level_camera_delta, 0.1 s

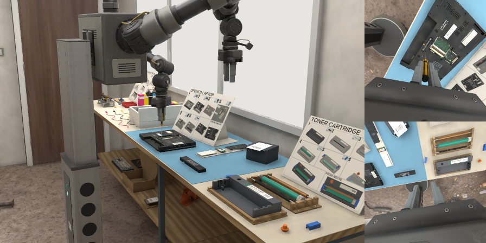R 195 216 1612, 0 100 0, 48 0 -88, 30. L -112 500 2092, 0 100 0, 67 -1 74, 14. Base. Camera 1457, 0 24 97, 100 0 0

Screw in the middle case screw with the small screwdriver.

R500500500 L500501501500439500486 B500500500
